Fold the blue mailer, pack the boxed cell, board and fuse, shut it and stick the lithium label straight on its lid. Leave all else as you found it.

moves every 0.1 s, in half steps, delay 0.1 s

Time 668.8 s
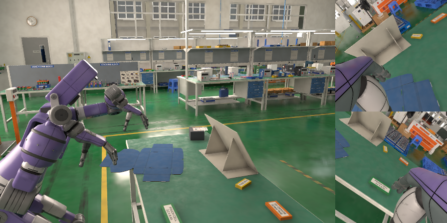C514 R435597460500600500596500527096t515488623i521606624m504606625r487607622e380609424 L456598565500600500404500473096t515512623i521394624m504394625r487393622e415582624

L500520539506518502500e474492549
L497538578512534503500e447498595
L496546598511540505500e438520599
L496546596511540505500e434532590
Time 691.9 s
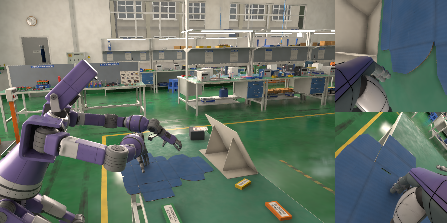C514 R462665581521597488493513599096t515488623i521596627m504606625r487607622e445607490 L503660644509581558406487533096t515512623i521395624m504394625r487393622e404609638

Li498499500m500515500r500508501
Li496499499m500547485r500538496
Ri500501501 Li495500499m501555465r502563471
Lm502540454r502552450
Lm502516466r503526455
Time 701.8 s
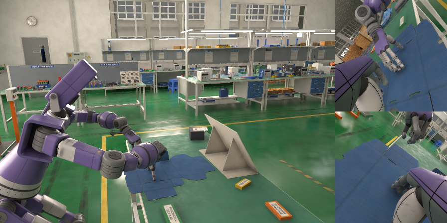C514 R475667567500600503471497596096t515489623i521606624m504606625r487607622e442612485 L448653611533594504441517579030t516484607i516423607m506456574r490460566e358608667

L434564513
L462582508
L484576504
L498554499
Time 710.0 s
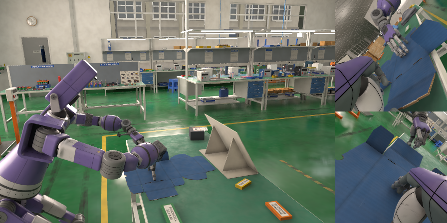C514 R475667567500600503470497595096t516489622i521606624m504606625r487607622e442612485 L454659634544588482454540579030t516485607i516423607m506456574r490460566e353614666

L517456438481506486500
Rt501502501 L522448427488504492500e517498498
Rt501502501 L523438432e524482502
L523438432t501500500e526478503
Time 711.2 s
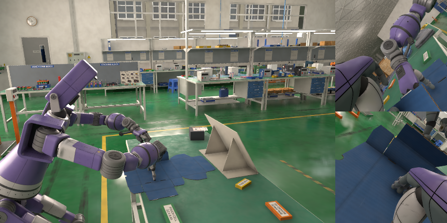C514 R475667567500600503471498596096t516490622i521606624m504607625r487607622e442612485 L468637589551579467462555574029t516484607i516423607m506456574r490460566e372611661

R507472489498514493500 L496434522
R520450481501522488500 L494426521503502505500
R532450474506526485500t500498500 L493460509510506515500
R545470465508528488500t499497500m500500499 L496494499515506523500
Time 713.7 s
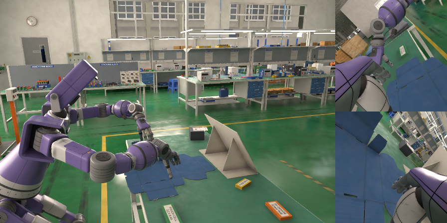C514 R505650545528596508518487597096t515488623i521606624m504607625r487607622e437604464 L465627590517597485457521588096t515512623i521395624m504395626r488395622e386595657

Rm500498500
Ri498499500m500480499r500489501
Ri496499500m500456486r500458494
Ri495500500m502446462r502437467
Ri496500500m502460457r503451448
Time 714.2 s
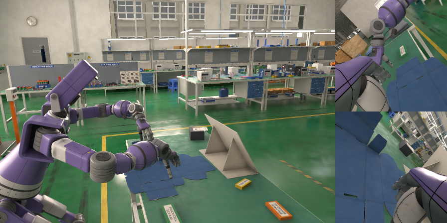C514 R505650545528596508518487597086t515488623i518606624m504571617r487576620e437604464 L465627590517597485457521588096t515513623i521395624m504394625r488393621e386595657

Rm502483470r502479458
Ri499500500r501497480
Rm500499494r500499493
Rt500503501m500500495r500500495
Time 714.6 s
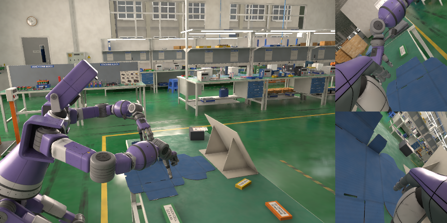C514 R505650545528596508518487597072t515488623i515606624m506543579r490540570e437604464 L465627590517597485457521588096t515513623i521395624m504394625r488393621e386595657

R504506501t500511502i500494502 L503522497505504504500
R510514501501502498500t500515501i500489502 L504558493511510511500
R515522500499504498500t500513499i500488501 L507580489514514516500
R515522498499504498500t500509494i500489497 L508584488516516517500e541516466
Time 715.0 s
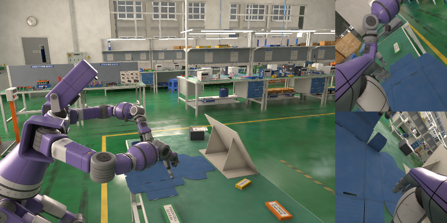C514 R506652545529595507519487597054t515500625i515596626m506543574r490540566e438605465 L465636589511599490460513591096t515513623i521395624m504394625r488393621e389597655

R515520498499502496500t500509488i500490491 L505582489515514514500
R515522500499502496500t501510484i500488483 L502584492513512512500
R515522500t501509492i500492493 L502586494509508507500
R515522500499502498500t500511499i501488495m500500498r500501498 L502584499
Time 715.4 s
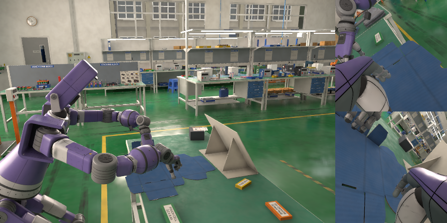C514 R509657544531595506521487597033t516514611i515580613m506543574r490540566e438607467 L466654588500600500469500595096t515513623i521395624m504394625r488393621e397602648

R515520500499504496500t500501497i501499495m501500500r500501500 L500570500e500528492
R515522500499504496500t500504498i501496498m500500499r500500499 L500550500
R515522500499504496500t500510496i501491498m500500497r500500497 L502532501
R515522500499504496500t500497498i500502498m500500501r500499501 L500532500
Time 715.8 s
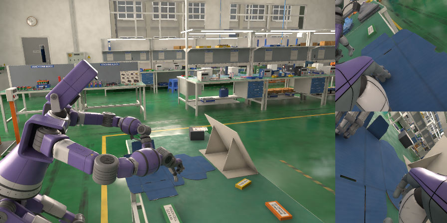C514 R513662544534594505523487596024t516520608i516574610m506543573r490541565e439610469 L466667587500600500470500595096t515513623i521395624m505394625r488393621e397608646

R515522500t500494499m500500502 L498534501
R515524500499502498500i499508499 Lm498498501
R515526500t500497500
R513528499 Lt500498501m498497502
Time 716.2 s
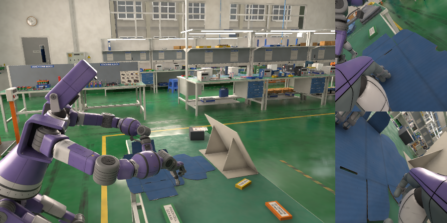C514 R515666544536593503524487596029t516517607i516577607m506543574r490540566e439612472 L466668587502600498470503595096t515514622i521395624m505396624r488393621e397610646

R508524500
R504518501 Lt500497501m497496502
R501512504 L497530503m497496502
R499508510 Lm497495502
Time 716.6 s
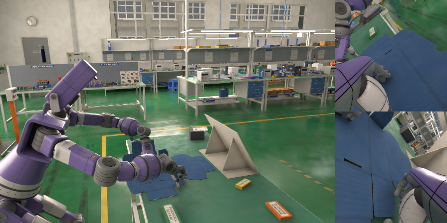C514 R516670544536593503525487596029t516516607i516578608m506543574r490540566e439614474 L466668587502600497470503595096t515513623i521395624m505395624r488393621e397610646

R496504513
R496504515 Lt501497501m497495502
R497504512
R497504510502500501500 Lm496494501
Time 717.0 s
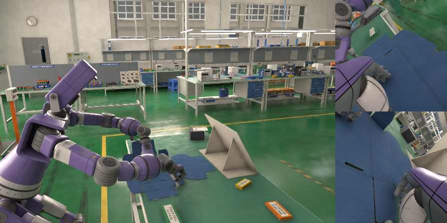C514 R515671546537593503525488596031t514515607i516578608m506543574r490540566e439615475 L466667587503600497470504595096t515513623i521395624m505395625r488393621e396610646

R500504508t504501499
Rt505502499
Lm496493501
R500498508502500501500t505503499e502492499 Lm496493500
R500488508504498499500t506503499
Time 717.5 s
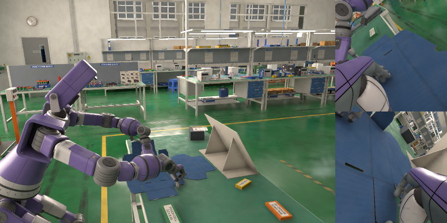C514 R515671546537593503525487596031t513515608i516578608m506543574r490540566e439615474 L466667587503600497470504595096t515513623i521395624m505395626r488393621e396610646

R497476510509498498500t506503498 Lt500497501m495493500
R496470513511498499500 Lm495492500
R495468519513496497500t506503497
R491468525516494496500
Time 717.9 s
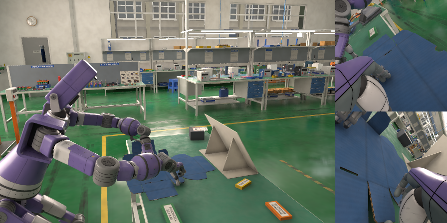C514 R515666546538592508523482596031t514515608i516578608m506543574r490540566e438613472 L466667587503600497470504595096t515513623i521395624m504393625r488393621e396610646

R489468532518494497500t507503497 Lt501496501
R485470539518494497500 Lm498499501
R482478549513494497500 Lm499501501
R482488557t508501499 Lt500494502m500502501
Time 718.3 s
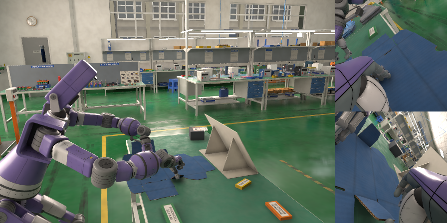C514 R513657551542589520518471594028t514518606i516578608m506543574r490540566e437613469 L466668587503600498470503595096t515514622i521395624m501388625r488393621e396610646

R480504567503500503500t508499499e512494526 Lm501503501
R478518573t508496500e514498533 Lt501493502m501504502
R478534571t507494501e510510538 Lm502505502
R480536571t504493501e509516544 Lm502507502
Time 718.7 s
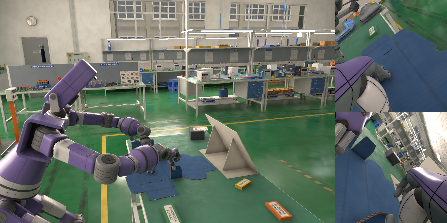C514 R510652562542588523516468593022t517523604i516578608m506543574r490540566e440611474 L466668587502600498469503595096t515514623i521395624m501388624r488393621e397610646

R482536564t502495501e505516541 Lt500493502m502508502
R483552553t501496500 Lt500492502m501509502
R490546535t500497500 Lt500491503m502510503
R498522514t498498500 Lt499490503m502511503
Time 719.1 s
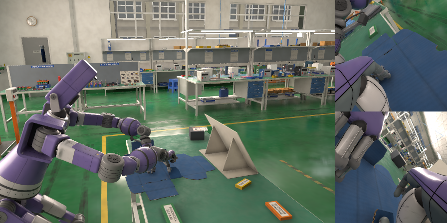C514 R505661576541588523517468593030t523515607i516578608m506543574r490540566e441616483 L466668587502600498469502595096t516514622i521395624m503388624r488393621e397610645

R505482495t497499499 Lt499489503m502512504
R510442478t496499499 Lt499489503m502513504
R513418468t495500499 Lt499488503m502514504
R513414468t496501499 Lm502515503
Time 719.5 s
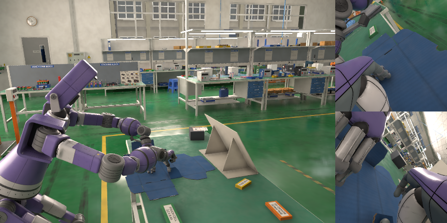C514 R505661577541588523517468593031t521514607i516578608m506543574r490540566e441614482 L466668587502600498469502595096t516514623i521395624m503388624r488393621e397610646

R491440458498496501500 Lt499487503m502516503
R456482440495492505500t499501500e480478428 Lm502517503
R433512428492492508500e470488419 Lt498486503m502518503
R426520424490490508500e463490417
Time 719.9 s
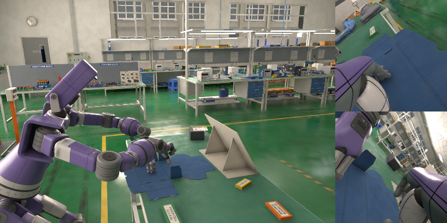C514 R501646567540589523515470594030t516516607i516578608m506543574r490540566e440608471 L467668587502600498469503595096t516514622i521395624m503389624r488393621e397610645

R425520425490490508500e458488420 Lm503519503
R427520426492490508500e456488428 Lt498486503m503520503
R425520425492490508500e449486428 Lt498487503m503521503
R425520425490490508500e448484434 Lt497488503
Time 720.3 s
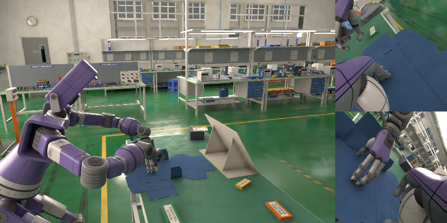C514 R487649552535592519510476597030t516516607i516578608m506543574r490540566e431605454 L467668587502600498469503595096t516514622i521395624m503389624r488393621e397610645

R427522426490488508500e446484440 Lm502522503
R425526425489486509500e445480443 Lt497489503m502522503
R440544440492490508500 Lt497489502m503523503
R461572460495496505500 Lt497490502m503523503
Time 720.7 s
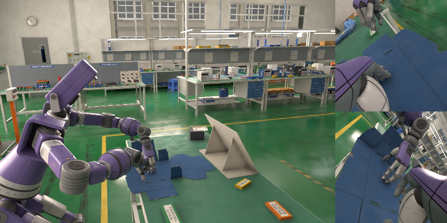C514 R468654533528595515502484599030t516516607i516578608m506543574r490540566e419601440 L467668587502600498469503595096t515514622i521395624m503390624r488393621e397610645

R479582478 Lm503523503
R494568492 Lt498491502m502522503
R499544504 Lt498492502
R501518513 Lt498494501
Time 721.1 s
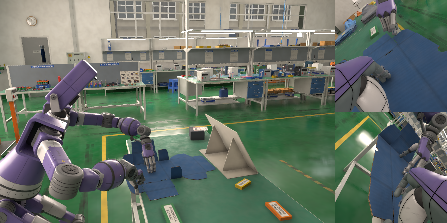C514 R462669527526596513500487599030t516516607i516578608m506543574r490540566e415604437 L467667587503600497469504595096t515513622i521395624m505396625r488393621e397610646

R502504515 Lm501516503
R502502517 Lm501513503
R501502513 Lm501511503
Lt499497500m501508502
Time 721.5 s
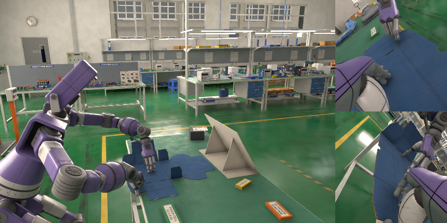C514 R462671530526596513500487599030t516516607i516578608m506543574r490540566e416606439 L467667587503600497469504595096t514511623i521395624m505401626r488393621e397610646

Lm501506502
Lm501504502
R502502507t501502499 Lt500497501m501502502
Rt501503499 Lm501501502
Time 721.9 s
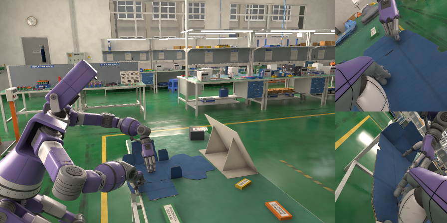C514 R462671530526596512500487599031t516514607i516578608m506543574r490540566e416606439 L467667587503600497469504595096t514510622i521395624m505402626r488393621e397610646

Lt501497501m501499502
R500502506 Lm501497502
Lm501496501
Rt500504499 Lt502498500m500494501
Rt501504498 Lm500493501
Lm500492501
Rt501504498 Lt503498501m500491501
